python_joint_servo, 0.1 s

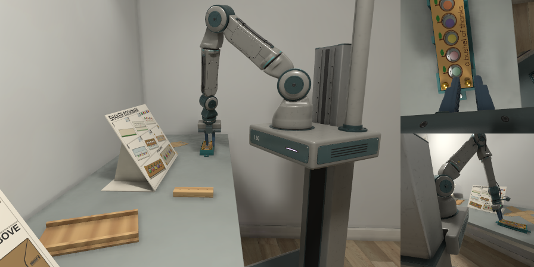R joints 40 42 -18 129 -55 5 -60, 242 -368 61, -14 -27 -95, -88 47 0, 20. Torso joints 615. Base. Camera 736 759 362, -36 -91 -20, -93 37 -3
arm.servo_j([0.693, 0.730, -0.310, 2.256, -0.960, 0.089, -1.042])
arm.gripper.move(0.020)
torso.move(0.615)
base.move(0.000, 0.000, 0.000)

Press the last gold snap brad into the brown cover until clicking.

arm.servo_j([0.927, 0.621, -0.114, 2.225, -0.928, 0.241, -1.196])
